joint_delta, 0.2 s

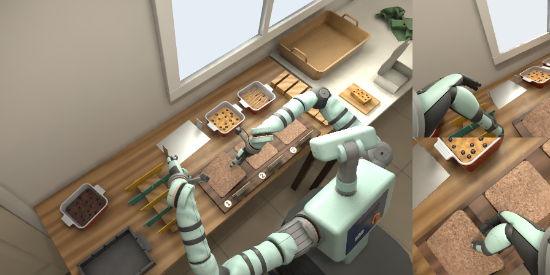R joints 129 29 -81 93 -101 77 -24, 492 178 56, 4 84 -54, 17 -54 -83, 6, tips 13 27 104, 17 47 103, 3 44 106. L joints 31 99 30 94 136 -89 54, 531 391 233, 16 -45 -88, -98 0 -17, 81, tips 13 10 103, 18 -89 104, 3 -89 105. Torso joints 88. Base. Camera 97 646 1217, 41 -34 -85, -64 -77 0

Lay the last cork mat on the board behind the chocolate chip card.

R542461469445522569446502t499499500i500502500m500502500 L500500499500500501499500 B500500500
